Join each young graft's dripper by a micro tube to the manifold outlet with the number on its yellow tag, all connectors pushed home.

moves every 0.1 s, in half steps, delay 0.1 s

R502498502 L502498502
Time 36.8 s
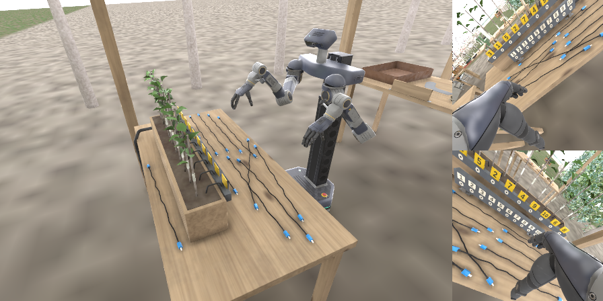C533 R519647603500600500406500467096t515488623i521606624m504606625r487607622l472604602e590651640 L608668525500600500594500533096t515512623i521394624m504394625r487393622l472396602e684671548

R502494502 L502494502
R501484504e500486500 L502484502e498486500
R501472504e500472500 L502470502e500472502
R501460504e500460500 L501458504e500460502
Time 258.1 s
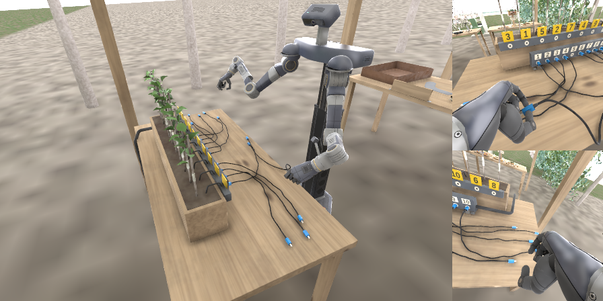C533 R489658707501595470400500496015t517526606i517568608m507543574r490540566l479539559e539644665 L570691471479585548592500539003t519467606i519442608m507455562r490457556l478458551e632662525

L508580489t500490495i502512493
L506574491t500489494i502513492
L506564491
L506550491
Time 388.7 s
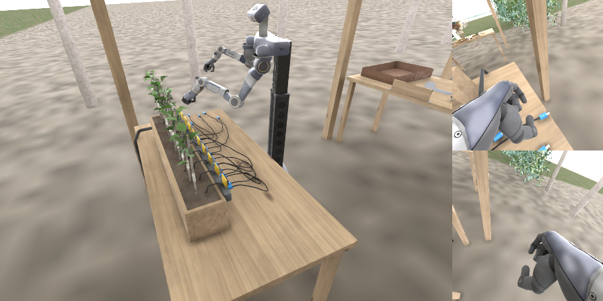C533 R450657840493596471403500525016t517525606i517569607m507544574r490540566l479539560e550636832 L417688708489592537596500528016t517475607i517431607m506457574r490460566l479461560e514663657

L504568499500498502500
L502546498
L502526498
L502510498
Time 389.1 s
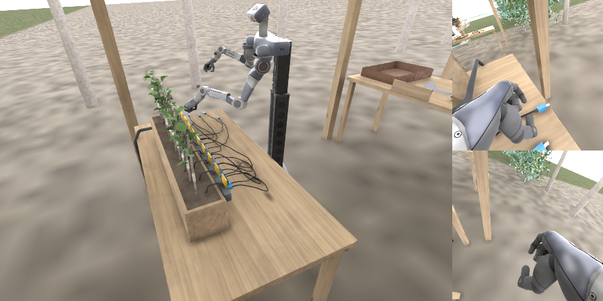C533 R450657840493596471403500525016t517525606i517569607m507544574r490540566l479539560e550636832 L417700708489592537596500529016t517475607i517431607m506457574r490460566l479461560e517665658

hold
hold
L486522518502498500500
L471546535
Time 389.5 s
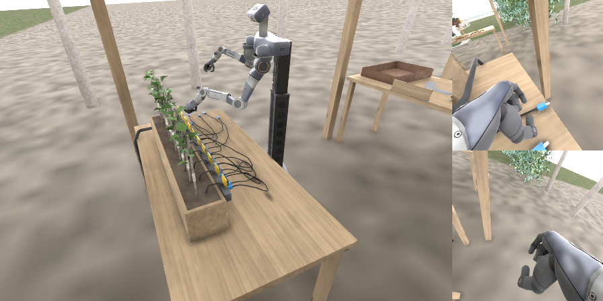C533 R450657839493596471403500525016t517525606i517569607m507544574r490540566l479539560e550636832 L416702709488592537596500530016t517475607i517431607m506457574r490460566l479461560e516665659

L473552533
L484544519e477484514
L495534507500498500500
L502526500
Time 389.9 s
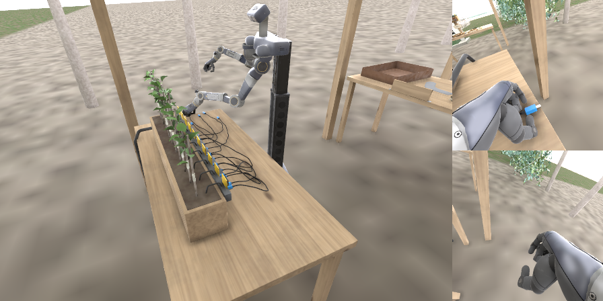C533 R449658840493596471403500525016t517525606i517569607m507544574r490540566l479539560e550636832 L412712715488592537595500530016t517475607i517431607m506457574r490460566l479461560e511662662

hold
L503506496
hold
hold
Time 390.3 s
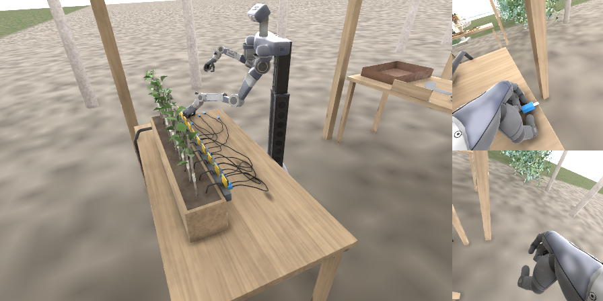C533 R450657840493596471403500525016t517525606i517569607m507544574r490540566l479539560e550636832 L412713715488592537595500530016t518475606i517431607m507457574r490460566l479461560e511661663

L503504496t500496500i500504500
L503500496t500495500
Li500504500
Li501504500
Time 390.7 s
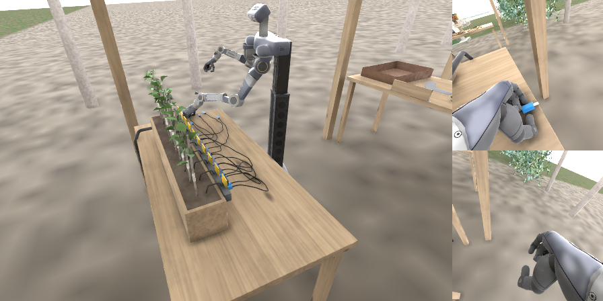C533 R450658840493596471403500525016t517525606i517569607m507544574r490540566l479539560e550636832 L412713715488592537595500530011t518472606i517434607m507457574r490460566l479461560e511661663

Li501504500
Lt500499500i501504500
Lt499498500i500504500
L502498498t499497500i500504500
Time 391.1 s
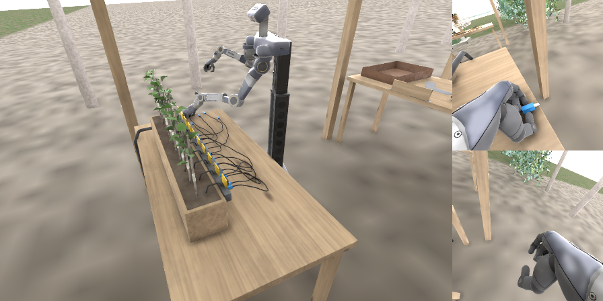C533 R450657840493596471403500525016t517525606i517569607m507544574r490540566l479539560e550636832 L412714715488592537595500530007t518469606i518439607m507457574r490460566l479461560e511662663

L502490498i499499500
L502478498502496498500t500497498i500504498m500500499r500500499l500500499
L503458496504488499500t501492496i501508495m500500497r500500497l500500497
L503442493507482497500t501495497i501507496l501500497
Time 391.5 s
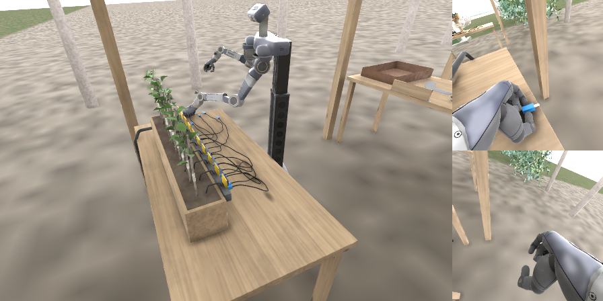C533 R450658840493596471403500525016t517525606i517569607m507544574r490540566l479539560e550636832 L412710715488592538594499533004t517467606i518440607m507457574r490460565l478461559e511662663

L510436482509478496500t501495498i501505498m500500497r500500497
L515434466509476496500i501505499m500500497r500500497l501499498
L520438447509474494500m500500497l501500498
L525440434509472494500t500493497i501507497m500500497r500500497l500500498
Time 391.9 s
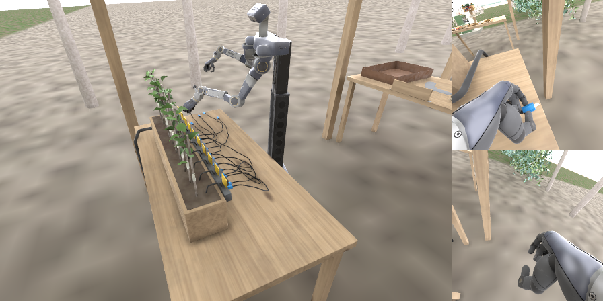C533 R450657840493596471403500525016t517525606i517569607m507544574r490540566l479539560e550636832 L414695708483589542586492551003t518467606i519441607m507456569r490460561l479460555e514663661

L529444422509472494500t500492496i501508496m500500497r500500497l500500498
L533446415509472494500t501491495i502509495m500500497l500500498
L533446413509472494500t501489495i502510495m500500497r500499498l500499498e512508478
L533448413507472493500t501488494i502511494m500500497l500499498e508504479
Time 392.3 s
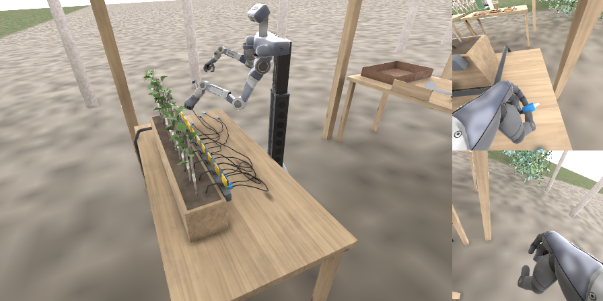C533 R450658840493596471403500524016t517525606i517569607m507544574r490540566l479539560e550636832 L420683690478587544572485567002t518466606i519442607m507456566r491460558l479460553e518666657

L532454410507472493500r499499498e507502483
L532462408509472494500t501487493i502512494m500499498r499499499l500499499
L534472407509472494500l500499499
L537480405509472494500
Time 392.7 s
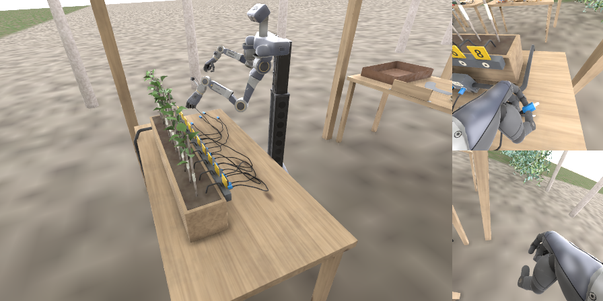C533 R450657840493596471403500524016t517525606i517569607m507544574r490540566l479539560e550636832 L426675673473585544558478579002t518466606i518442607m507456563r490459557l478459551e521667653

L537490403509472494500t500489494i502511495m500499499r500498499
L536496401509472494500t500490495i502509496
L536500399509472494500t500491496i501508496
L538502399509472494500t500494497i501506497
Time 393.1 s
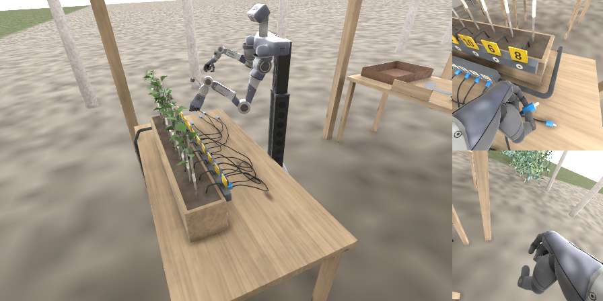C533 R450657840493596471403500525016t517525606i517569607m507544574r490540566l479539560e550636832 L434673649466583544536468588003t518466606i518442608m507455562r490457556l478458551e525669651

L537502401509472494500i501506498
L536500401509472494500
L536500401507472493500e501496476
L536502401507472493500
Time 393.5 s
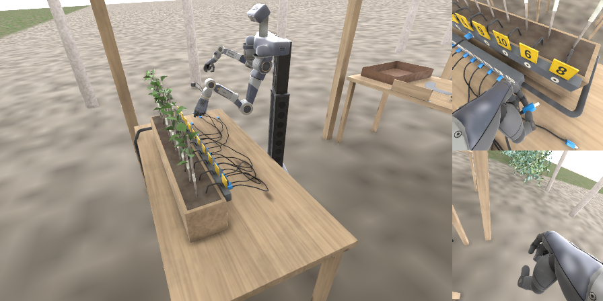C533 R450658840493596471403500525016t517525606i517569607m507544574r490540566l479539560e550636832 L442673627461582542515461591003t518466606i518441608m507455562r490457556l478458551e526669647

L538502399509470494500
L538500399509470494500
L536500401509472494500
L536502401509472496500
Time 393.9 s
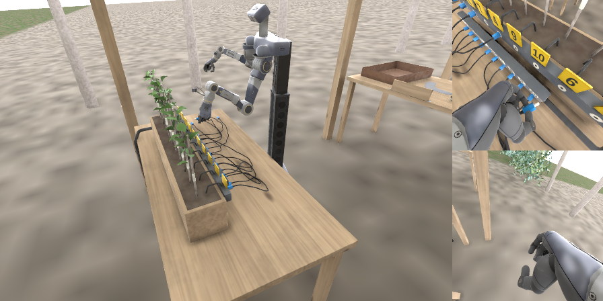C533 R450657839493596471403500525016t517525606i517569607m507544574r490540566l479539560e550636832 L449673608457581539495455589003t518466606i518441608m507455562r490457556l478458551e524666641

L537502401507472495500
L535500403507472493500
L525502411507476493500
L513504423507480495500i501507497
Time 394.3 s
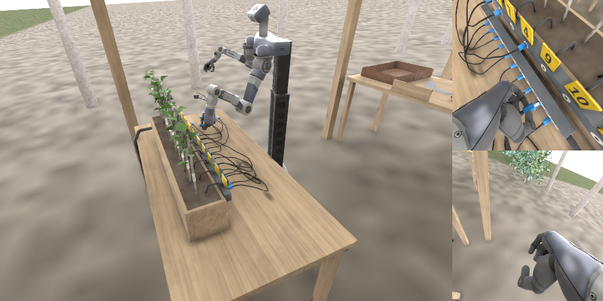C533 R450657839493596471403500525016t517525606i517569607m507544574r490540566l479539560e550636832 L456674584452581535473449582003t518466606i518441608m507455562r490457556l478458551e521662634

L498504438505484497500i501506497e486474465
L484504454502490498500
L483504472500494500500
L484502487
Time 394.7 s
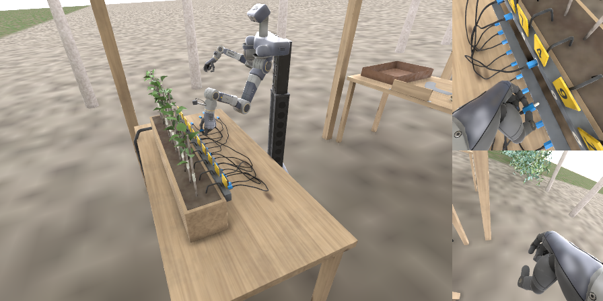C533 R450657839493596471403500525016t517525606i517569607m507544574r490540566l479539560e550636832 L453675573450580533466447578003t518467606i518442608m507455562r490457556l478458551e518657627

hold
L498500500
hold
hold
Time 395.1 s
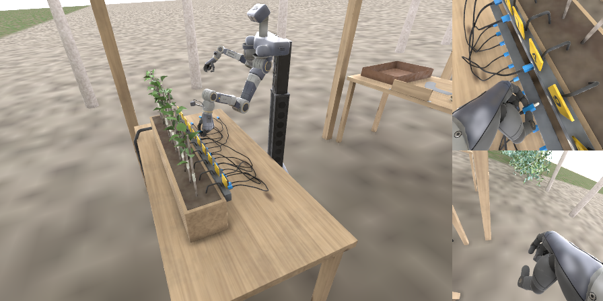C533 R450657839493596471403500525016t517525606i517569607m507544574r490540566l479539560e550636832 L452675573450580533466447578003t518467606i518442608m507455562r490457556l478458551e517656627

L491498494494512501500
L480498488491524502500
L480498488494518501500
L483498491
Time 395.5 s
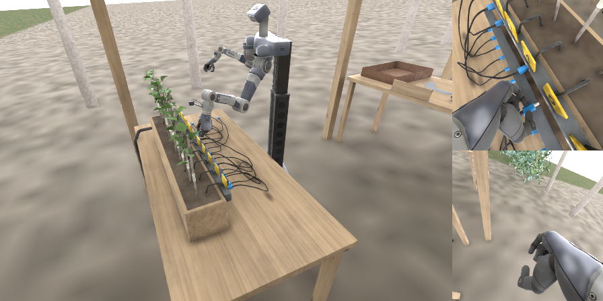C533 R450657839493596471403500525016t517525606i517569607m507544574r490540566l479539560e550636832 L449675571454582535475451583003t518467606i518442608m507455562r490457556l478458551e517655626

L485498493
L489500496
L491500496
L491498496
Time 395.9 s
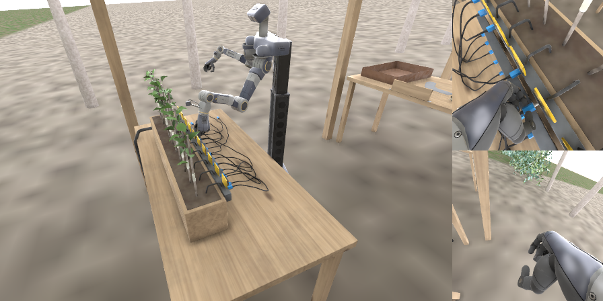C533 R450657839493596471403500524016t517525606i517569607m507544574r490540566l479539560e550636832 L446676570454582534475451583003t517466606i518441608m507455562r490457556l478458551e515653625

Lt501493497i502507496
Lt502492496i502509495
L496498497t502490495i502510494
Lt502489495i501511494
